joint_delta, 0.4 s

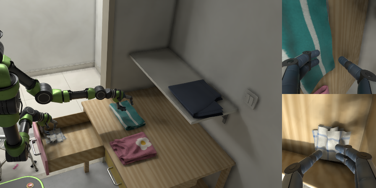R joints -72 3 87 125 69 76, 341 175 686, 30 3 -95, -95 -11 -31, 30, tips 0 -24 145, 12 23 147, -12 23 147. L joints -11 34 58 9 -12 169, 845 69 839, 62 -12 -77, 75 -20 63, 44, tips 0 31 145, 12 -30 147, -12 -30 147. Torso joints 547. Base. Camera 53 -1356 2104, 43 69 -58, 88 -46 10

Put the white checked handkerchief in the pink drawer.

R494487530461509509501t500500500i500500500m500500500 L500500500500500500501t500500500i500500500m500500500 B500500500
